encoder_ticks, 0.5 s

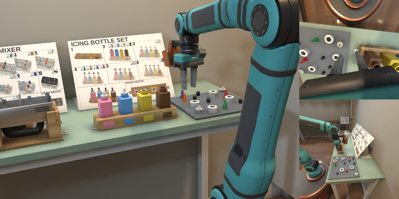R joints 27 -21 122 1 78 -23, 399 -170 121, 0 1 -100, 7 100 1, 36. Camera -494 848 506, 70 -64 -31, -68 -73 -4
2356,1812,3441,2056,2939,1781,36

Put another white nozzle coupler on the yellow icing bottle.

2424,1821,3495,2050,2875,1675,36
